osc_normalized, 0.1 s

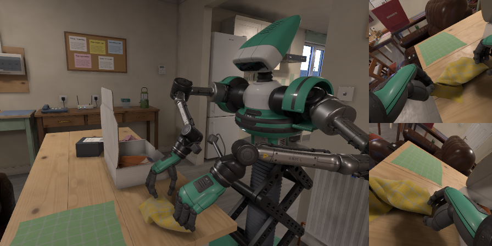R 557 58 830, 3 9 -100, 98 -22 2, 33, tips 15 23 124, 21 71 125, 4 71 126, -12 72 122, -27 74 109. L 563 241 865, -2 -27 -96, -100 6 0, 0, tips 15 -48 121, 16 -60 126, 3 -55 124, -12 -51 121, -28 -54 109. Base. Camera 796 638 1205, -47 -86 -21, -88 47 3

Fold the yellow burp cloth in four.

[0.004, 0.003, -0.011, 0.000, 0.000, 0.000, 0.32, 0.000, 0.000, 0.000, 0.000, 0.000, 0.000, 0.000, 0.000, 0.000, 0.000, 0.000, 0.000, 0.000, 0.000, 0.000, 0.000, 0.000, 0.000, 0.000, 0.000, 0.000, 1.00, 0.000, 0.000, 0.000, 0.000, 0.000, 0.000, 0.000, 0.000, 0.000, 0.000, 0.000, 0.000, 0.000, 0.000, 0.000, 0.000, 0.000, 0.000]
